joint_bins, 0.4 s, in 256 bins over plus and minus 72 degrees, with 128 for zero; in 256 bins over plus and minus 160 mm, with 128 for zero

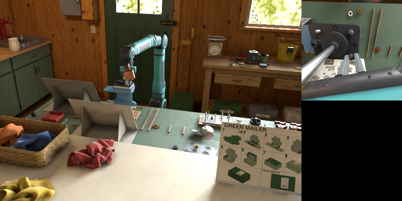R joints 12 -4 96 0 88 -27, 609 -120 285, 0 0 -100, -25 97 0, 17. Base. Camera 2325 427 967, -89 -20 -41, -22 97 2

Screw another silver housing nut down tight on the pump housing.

128 127 129 128 128 43 41 128 128 128
